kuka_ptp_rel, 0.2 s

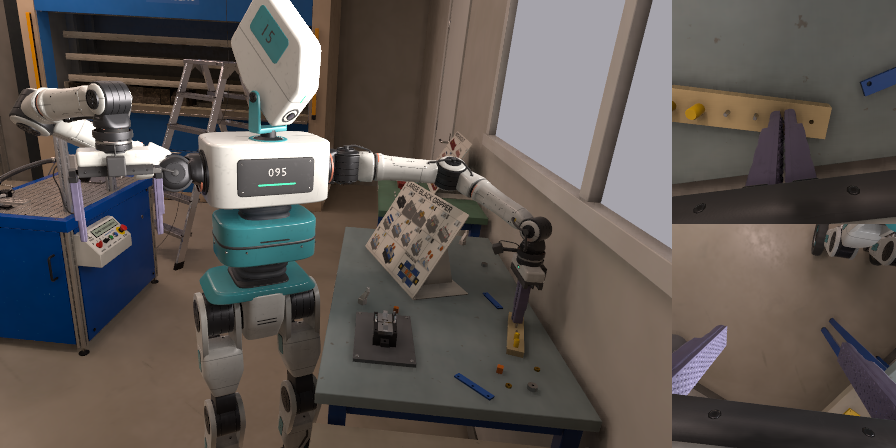R joints 17 118 11 121 -52 99 -148, 284 -370 325, 0 0 -100, 0 100 0, 128. L joints 90 68 -110 60 -80 73 -130, 464 591 30, 0 0 -100, -86 50 0, 4. Torso joints 405. Base. Camera 1260 -378 678, -84 42 -33, 43 90 6

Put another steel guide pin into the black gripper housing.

L: GRIP(0.0)
